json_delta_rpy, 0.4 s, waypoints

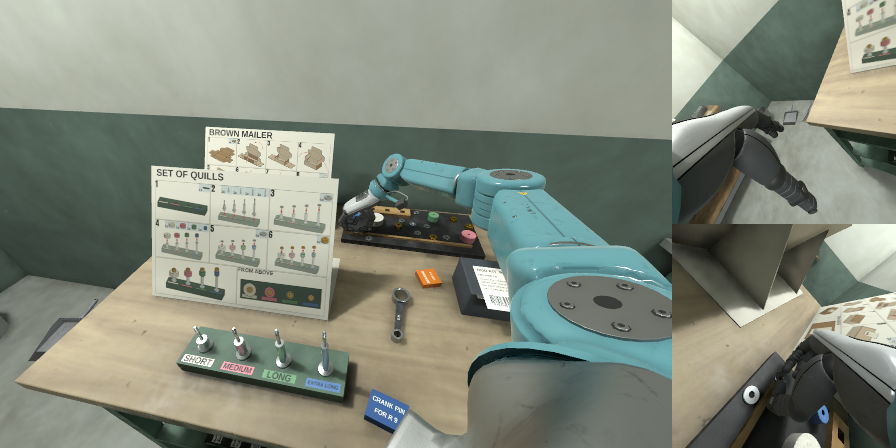R 531 -532 843, 1 0 -100, 75 66 0, 7, tips 18 30 106, 18 60 108, 6 43 74. L 516 236 1001, 0 0 -100, -100 0 0, 96, tips 15 12 123, 21 -106 124, 4 -106 125. Base. Head -46 36. Camera 156 -62 1311, 56 -58 -59, -72 -70 0

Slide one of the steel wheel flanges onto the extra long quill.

{"right": {"position": {"x": -5.5, "y": 2.4, "z": 31.8}, "rotation": {"roll": 0.0, "pitch": 0.1, "yaw": 7.6}, "grip": 0.00, "thumb": {"thumb_x": 0.2, "thumb_y": 5.5, "thumb_z": -2.2}, "index": {"index_x": 1.0, "index_y": -4.1, "index_z": -1.8}, "middle": {"middle_x": 0.1, "middle_y": 0.1, "middle_z": -4.8}}, "left": {"position": {"x": 0.0, "y": -0.1, "z": 0.0}, "rotation": {"roll": 0.1, "pitch": 0.1, "yaw": -0.1}}, "base": {"forward": 0.6, "left": -0.3, "turn_left": 0.0}, "head": {"pan": 0.1, "tilt": 0.0}}
